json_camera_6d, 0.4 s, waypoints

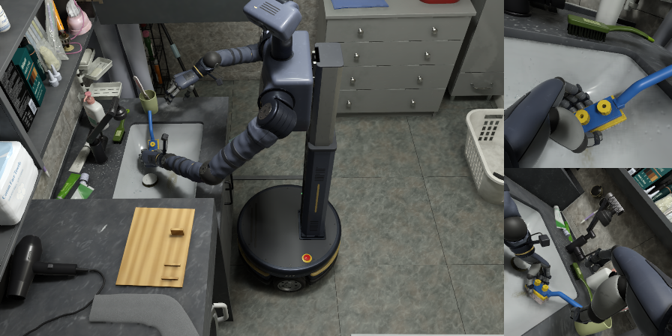R -316 -289 2019, -46 63 63, -68 21 -71, 72, tips 15 3 124, 24 90 125, 6 90 125, -10 40 66, -21 39 60. L -444 -74 2160, -2 -21 98, 100 -5 1, 42, tips 15 -16 124, 21 -73 125, 4 -73 124, -12 -73 122, -27 -70 109. Base. Camera 2323, -3 -64 -77
{"right": {"position": [-0.316, -0.289, 2.019], "rotation": [0.574, 0.750, -0.328, -0.675, 0.207, -0.708], "gripper": 0.072, "thumb": [0.015, 0.003, 0.124], "index": [0.024, 0.090, 0.125], "middle": [0.006, 0.090, 0.125], "ring": [-0.010, 0.040, 0.066], "little": [-0.021, 0.039, 0.060]}, "left": {"position": [-0.444, -0.074, 2.160], "rotation": [-0.048, -0.977, -0.208, 0.999, -0.050, 0.009], "gripper": 0.042, "thumb": [0.015, -0.016, 0.124], "index": [0.021, -0.073, 0.125], "middle": [0.004, -0.073, 0.124], "ring": [-0.012, -0.073, 0.122], "little": [-0.027, -0.070, 0.109]}, "base": [0.000, 0.000, 0.000]}

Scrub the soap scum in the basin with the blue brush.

{"right": {"position": [-0.316, -0.289, 2.019], "rotation": [0.574, 0.750, -0.328, -0.675, 0.207, -0.708], "gripper": 0.072, "thumb": [0.015, 0.003, 0.124], "index": [0.024, 0.091, 0.125], "middle": [0.006, 0.091, 0.125], "ring": [-0.010, 0.040, 0.066], "little": [-0.021, 0.039, 0.060]}, "left": {"position": [-0.439, -0.064, 2.158], "rotation": [-0.045, -0.996, -0.071, 0.999, -0.045, 0.000], "gripper": 0.027, "thumb": [0.016, -0.049, 0.115], "index": [0.020, -0.057, 0.121], "middle": [0.004, -0.065, 0.122], "ring": [-0.012, -0.069, 0.121], "little": [-0.027, -0.070, 0.109]}, "base": [0.000, 0.000, 0.000]}
